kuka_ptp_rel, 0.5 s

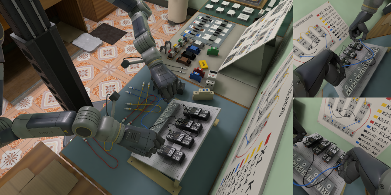R joints 50 44 -81 90 33 -38 26, 597 -101 122, 29 30 -91, 90 23 37, 0, tips 18 39 107, 19 50 108, 7 45 62, -10 43 56, -22 42 51. L joints 56 42 -95 103 12 -36 30, 542 58 130, 44 -19 -88, -76 45 -48, 0, tips 17 -39 107, 19 -50 108, 7 -45 63, -10 -43 56, -22 -42 51. Torso joints 614. Base. Camera 746 -315 734, -37 46 -80, 82 58 -5

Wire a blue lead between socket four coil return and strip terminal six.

R: PTP_REL {A1 -0.33, A2 -0.14, A3 -0.03, A4 -0.88, A5 0.02, A6 0.71, A7 -0.25}
R: GRIP(0.5)
L: GRIP(0.2)
